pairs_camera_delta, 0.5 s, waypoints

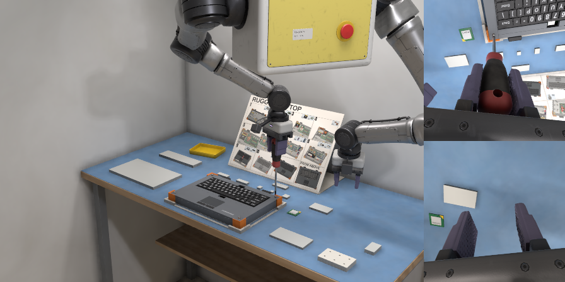R 435 130 1695, 7 87 49, 94 10 -31, 52. L 212 27 1724, 0 94 34, -50 -30 82, 31. Base. Camera 829, -1 -94 -34

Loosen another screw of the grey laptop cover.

R: position x=+0 y=+0 z=+0 | L: position x=+0 y=+2 z=+1 rotation rx=-0.1 ry=+2.5 rz=+0.8 grip=-31 | base forward=+0 left=+0 turn_left=+0.0
